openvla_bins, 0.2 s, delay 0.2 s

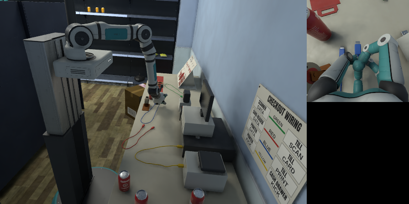R 65 0 1562, 25 33 91, 27 88 -40, 16, tips 0 17 120, 19 -10 106, 6 6 134, 14 -18 88, -7 -3 134. Base. Camera 760, 5 -88 -46

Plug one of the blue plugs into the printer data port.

128 127 127 128 128 128 22 128 128 128 128 128 128 128 128 128 128 128 128 128 128 128 128 128 128
